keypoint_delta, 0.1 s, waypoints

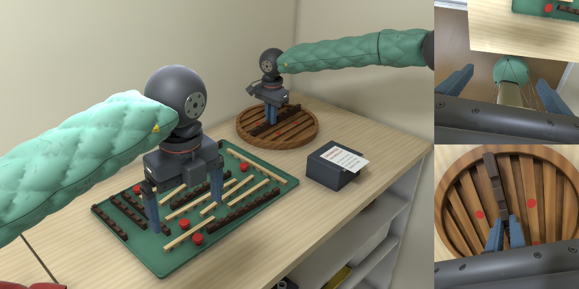R 157 720 1268, 0 100 0, -68 0 73, 11. L -69 471 538, 0 100 0, 81 0 59, 110. Camera 769, -2 54 84, 100 4 0

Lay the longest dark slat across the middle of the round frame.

R499509500494501509509501492 L500500500499500500499500500
